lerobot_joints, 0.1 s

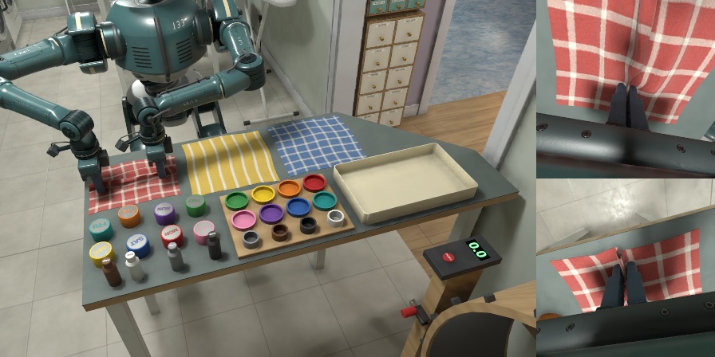R joints 102 55 -114 111 -88 76 -34, 423 -254 13, -1 -1 -100, -100 3 1, 6. L joints 87 0 -95 82 88 -85 -11, 423 -82 14, 0 0 -100, -100 4 0, 2. Torso joints 290. Base. Camera 1404 -50 822, -71 21 -67, 30 95 -2
{"right_j1.pos": 102.3, "right_j2.pos": 55.4, "right_j3.pos": -113.7, "right_j4.pos": 111.0, "right_j5.pos": -88.3, "right_j6.pos": 75.8, "right_j7.pos": -34.3, "right_grip.pos": 6, "left_j1.pos": 87.2, "left_j2.pos": 0.4, "left_j3.pos": -94.8, "left_j4.pos": 81.6, "left_j5.pos": 88.1, "left_j6.pos": -84.7, "left_j7.pos": -11.0, "left_grip.pos": 2, "t1.pos": 290.4, "forward.pos": 0.0, "left.pos": 0.0, "turn_left.pos": 0.0}

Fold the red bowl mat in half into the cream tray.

{"right_j1.pos": 102.2, "right_j2.pos": 55.5, "right_j3.pos": -113.6, "right_j4.pos": 110.9, "right_j5.pos": -88.2, "right_j6.pos": 75.9, "right_j7.pos": -34.3, "right_grip.pos": 6, "left_j1.pos": 87.2, "left_j2.pos": 0.3, "left_j3.pos": -94.9, "left_j4.pos": 81.5, "left_j5.pos": 88.2, "left_j6.pos": -85.0, "left_j7.pos": -11.1, "left_grip.pos": 2, "t1.pos": 290.2, "forward.pos": 0.0, "left.pos": 0.0, "turn_left.pos": 0.0}
